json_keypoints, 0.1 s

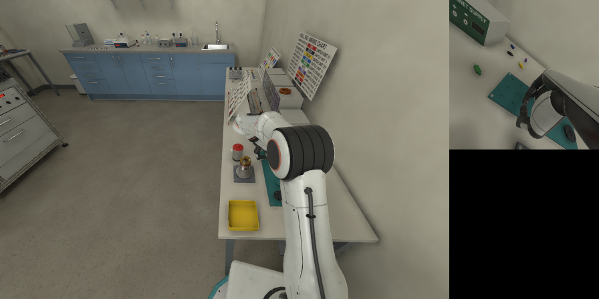R 681 95 30, 1 -4 -100, 24 -97 4, 0, tips 25 53 154, 26 81 156, 9 64 88, -14 60 80, -31 59 72. Camera 23 176 682, 72 17 -68, 23 -97 0
{"arm": {"points": [679.7, 99.5, 149.8, 678.9, 104.9, 29.5, 683.6, 85.5, 30.3], "thumb": [24.8, 52.8, 153.6], "index": [25.8, 80.6, 156.3], "middle": [9.1, 63.9, 88.5], "ring": [-14.1, 60.3, 79.8], "little": [-31.3, 59.3, 72.5]}}

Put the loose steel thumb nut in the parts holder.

{"arm": {"points": [683.6, 93.2, 132.7, 683.9, 98.2, 12.4, 687.9, 78.6, 13.3], "thumb": [25.6, 59.3, 150.4], "index": [27.3, 72.5, 152.1], "middle": [9.1, 64.0, 88.4], "ring": [-14.2, 59.8, 80.3], "little": [-30.7, 59.3, 72.4]}}
